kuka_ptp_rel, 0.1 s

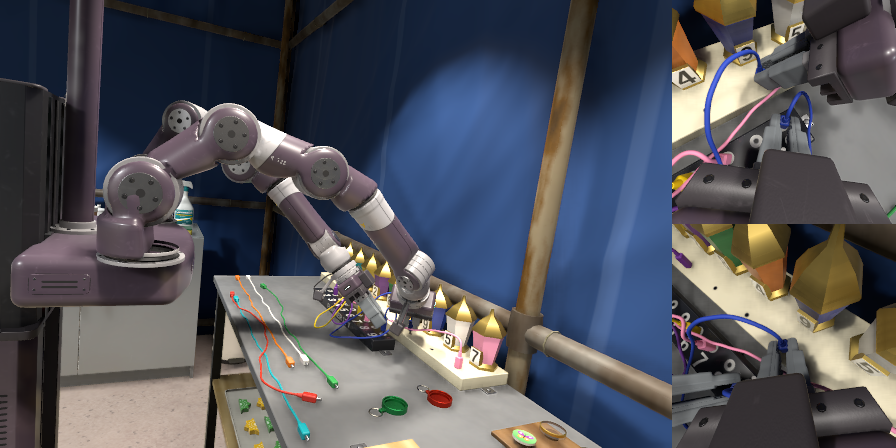R joints 7 50 43 43 68 39 -110, 650 -127 890, 44 53 -72, 76 -65 -1, 11. L joints -26 31 76 29 89 10 -100, 577 -103 890, 54 -45 -71, -64 -77 0, 11. Torso joints 737. Base. Camera 81 -902 1223, 40 91 -12, 91 -39 12

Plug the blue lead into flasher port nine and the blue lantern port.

R: PTP_REL {A1 -0.05, A2 1.63, A3 -0.61, A4 -0.97, A5 -0.03, A6 -0.02, A7 0.08}
R: GRIP(0.4)
L: PTP_REL {A1 0.03, A2 1.69, A3 -0.30, A4 -1.29, A5 0.17, A6 0.04, A7 -0.18}
L: GRIP(0.3)
